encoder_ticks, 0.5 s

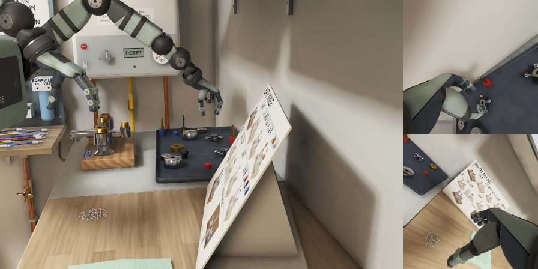R joints 158 51 61 137 73 -9 -7, 403 -211 248, 0 0 -100, 100 0 0, 81, tips 13 -10 103, 18 89 104, 3 90 105, -11 90 102. L joints 132 2 -12 86 8 -12 22, 620 344 116, -1 0 -100, -83 -55 1, 35, tips 13 -16 105, 20 -62 105, 5 -65 105, -8 -34 55. Torso joints 766. Base. Camera 804 -1101 433, -14 96 -26, 99 14 -2
3841,2626,2738,3606,2879,1943,1963,81,13,-10,103,18,89,104,3,90,105,-11,90,102,3548,2069,1907,3030,2135,1906,2303,35,13,-16,105,20,-62,105,5,-65,105,-8,-34,55,766,0,0,2048

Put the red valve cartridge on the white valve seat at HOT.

3844,2628,2739,3610,2880,1941,1966,81,13,-10,103,18,89,104,3,90,105,-11,90,102,3318,2045,1905,2635,2310,1638,2491,35,13,-15,105,20,-63,105,5,-64,105,-8,-34,55,766,0,0,2048
